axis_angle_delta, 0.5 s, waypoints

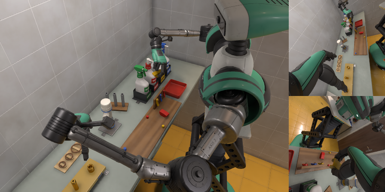R 336 -232 1068, 16 17 -97, -65 76 3, 23, tips 15 27 124, 24 64 126, 6 65 125, -10 43 56, -22 42 51. L 438 422 1259, 0 0 -100, -35 94 0, 96, tips 15 12 123, 21 -106 124, 4 -106 125, -13 -107 122, -28 -104 102. Base. Camera 156 784 1823, 19 -72 -67, -97 -24 -2

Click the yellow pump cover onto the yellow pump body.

right position: 3.8 -14.0 4.2; rotation: -0.04 -0.02 -1.00 35.2; gripper: 0.9; thumb: 0.2 2.3 -0.7; index: -0.2 -1.2 -0.4; middle: -0.1 -1.0 -0.4; ring: 0.0 0.0 0.0; little: 0.1 -0.1 0.1
left position: 0.0 0.0 0.0
base: 0.0 0.0 0.0
